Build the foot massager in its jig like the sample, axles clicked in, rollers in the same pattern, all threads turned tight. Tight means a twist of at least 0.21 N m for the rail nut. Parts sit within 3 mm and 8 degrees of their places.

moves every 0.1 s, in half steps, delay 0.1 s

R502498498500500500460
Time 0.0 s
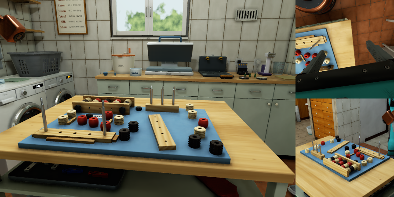C516 R376519390500600500400500506110

R516494505500498500460
R539488517500496500460
R571488533500494500460
R598496547502490502462
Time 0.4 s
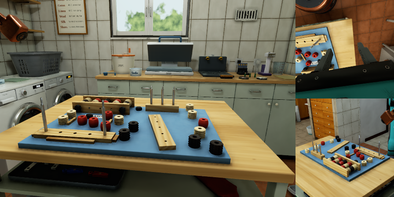C516 R379518392500600500400500505056

R616506556502486500500
R624514560502482500500
R628518563500480498500
R628520563500478500500
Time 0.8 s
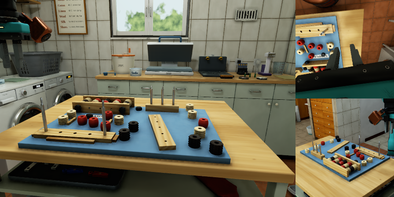C516 R397519401499600500400499497028

R628520563500478498500
R628520563500478498500
R628520563502478498500
R628520565502476500500
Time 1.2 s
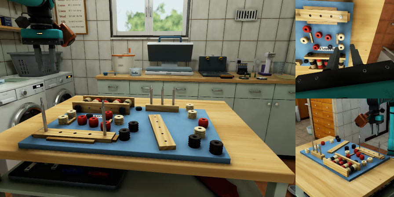C516 R418523412500600500401499484028

R628520565502476500500
R628520563500476498500
R628520563500476498500
R628520565500476498500
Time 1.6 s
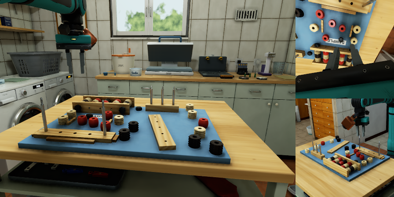C516 R438526423499600500404499471028

R628518563500476498500
R628520565500476498500
R626518562502476498500
R626520562502478498500
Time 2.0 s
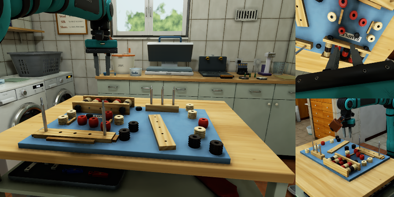C516 R462530435499600500410499457028

R626520562500478498500
R626520562500480500500
R626520564500480500500
R626520562500480500500
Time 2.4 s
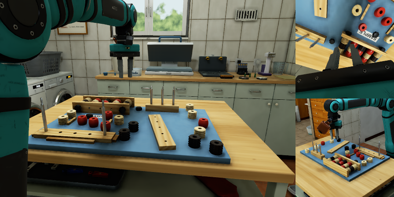C516 R480533444499600500415499447028

R620520560500482498500
R612522556500484498500
R587524543
R555528526502494498500
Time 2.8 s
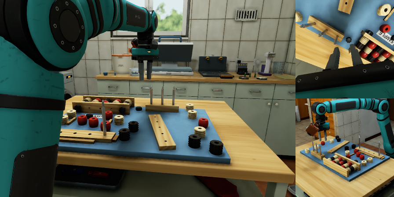C516 R500537454499600499421499439028

R526522511
R508512502
hold
R498500498500500500500
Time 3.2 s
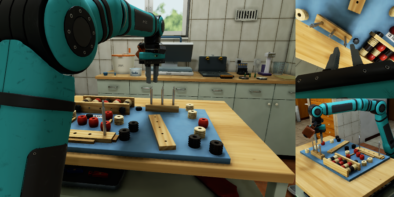C516 R505541457500600500422500438028

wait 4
R496496498
R496494498
hold
hold
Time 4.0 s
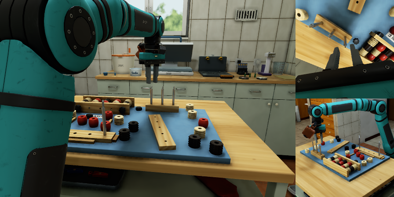C516 R505541457500600500422500438028

hold
R498526498
R498556498
R498584498
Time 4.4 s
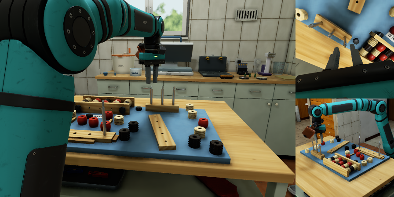C516 R505542457500600500422500438028

R498594498
R496590498
R496578496
R496552498
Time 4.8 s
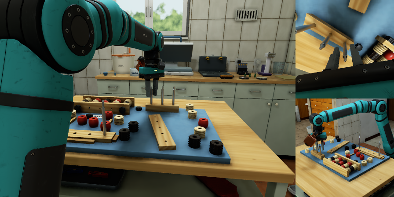C516 R504558457500600500422500438028

hold
hold
hold
hold
R500498498500500500472
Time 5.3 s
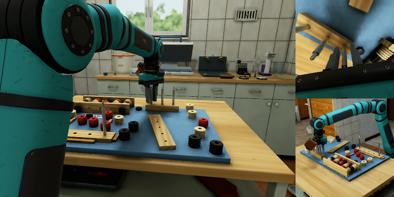C516 R504563457500600500422500438028

hold
hold
hold
R498484498
R498460498
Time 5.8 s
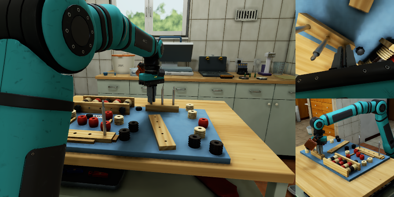C516 R504563457500600500422500438009

R496430496
R494404496
R474398487
R443408474
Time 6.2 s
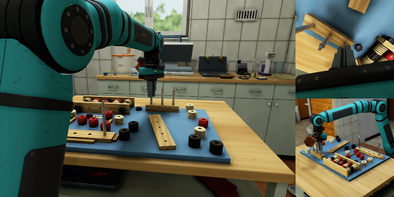C516 R504552457500600500422500438009

R410434455
R388468440
R381496426
R383510414
